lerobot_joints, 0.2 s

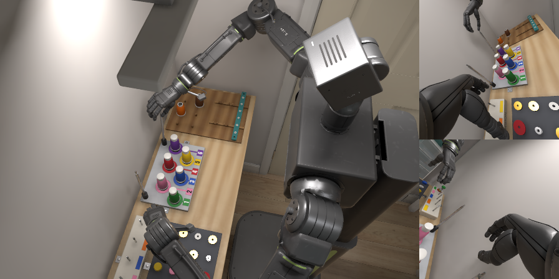R joints 97 57 -124 103 56 4 20, 564 -166 268, 39 27 -88, 48 75 45, 28, tips 12 19 105, 18 60 106, 3 60 105, -11 60 102, -23 62 92. L joints 17 47 -26 115 63 -69 -19, 452 187 196, 0 0 -100, -57 82 0, 81, tips 13 10 103, 18 -89 104, 3 -89 105, -11 -90 102, -24 -88 86. Torso joints 819. Base. Camera 236 503 1201, 12 -54 -83, -98 -21 0
{"right_j1.pos": 96.6, "right_j2.pos": 57.1, "right_j3.pos": -124.3, "right_j4.pos": 103.1, "right_j5.pos": 55.7, "right_j6.pos": 3.7, "right_j7.pos": 19.7, "right_grip.pos": 35, "right_thumb_x.pos": 12.2, "right_thumb_y.pos": 19.2, "right_thumb_z.pos": 104.7, "right_index_x.pos": 17.8, "right_index_y.pos": 59.8, "right_index_z.pos": 105.6, "right_middle_x.pos": 3.0, "right_middle_y.pos": 59.7, "right_middle_z.pos": 104.9, "right_ring_x.pos": -10.6, "right_ring_y.pos": 60.3, "right_ring_z.pos": 101.8, "right_little_x.pos": -22.9, "right_little_y.pos": 61.6, "right_little_z.pos": 92.2, "left_j1.pos": 17.5, "left_j2.pos": 47.1, "left_j3.pos": -25.6, "left_j4.pos": 115.1, "left_j5.pos": 63.3, "left_j6.pos": -69.3, "left_j7.pos": -19.1, "left_grip.pos": 100, "left_thumb_x.pos": 12.6, "left_thumb_y.pos": 10.3, "left_thumb_z.pos": 103.3, "left_index_x.pos": 17.7, "left_index_y.pos": -89.0, "left_index_z.pos": 104.3, "left_middle_x.pos": 3.3, "left_middle_y.pos": -89.5, "left_middle_z.pos": 105.3, "left_ring_x.pos": -10.6, "left_ring_y.pos": -90.1, "left_ring_z.pos": 102.1, "left_little_x.pos": -23.7, "left_little_y.pos": -87.9, "left_little_z.pos": 85.8, "t1.pos": 819.3, "forward.pos": 0.0, "left.pos": 0.0, "turn_left.pos": 0.0}

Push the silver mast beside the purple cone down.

{"right_j1.pos": 106.0, "right_j2.pos": 49.4, "right_j3.pos": -139.4, "right_j4.pos": 95.4, "right_j5.pos": 54.5, "right_j6.pos": 16.6, "right_j7.pos": 36.2, "right_grip.pos": 35, "right_thumb_x.pos": 12.5, "right_thumb_y.pos": 18.5, "right_thumb_z.pos": 104.4, "right_index_x.pos": 17.8, "right_index_y.pos": 60.3, "right_index_z.pos": 104.9, "right_middle_x.pos": 3.1, "right_middle_y.pos": 59.1, "right_middle_z.pos": 104.9, "right_ring_x.pos": -10.6, "right_ring_y.pos": 60.4, "right_ring_z.pos": 101.8, "right_little_x.pos": -22.9, "right_little_y.pos": 61.8, "right_little_z.pos": 92.2, "left_j1.pos": 17.5, "left_j2.pos": 47.2, "left_j3.pos": -25.5, "left_j4.pos": 115.4, "left_j5.pos": 63.3, "left_j6.pos": -69.5, "left_j7.pos": -18.8, "left_grip.pos": 100, "left_thumb_x.pos": 12.6, "left_thumb_y.pos": 10.3, "left_thumb_z.pos": 103.3, "left_index_x.pos": 17.8, "left_index_y.pos": -89.0, "left_index_z.pos": 104.3, "left_middle_x.pos": 3.3, "left_middle_y.pos": -89.5, "left_middle_z.pos": 105.3, "left_ring_x.pos": -10.6, "left_ring_y.pos": -90.1, "left_ring_z.pos": 102.1, "left_little_x.pos": -23.7, "left_little_y.pos": -87.8, "left_little_z.pos": 85.8, "t1.pos": 817.8, "forward.pos": 0.0, "left.pos": 0.0, "turn_left.pos": 0.0}
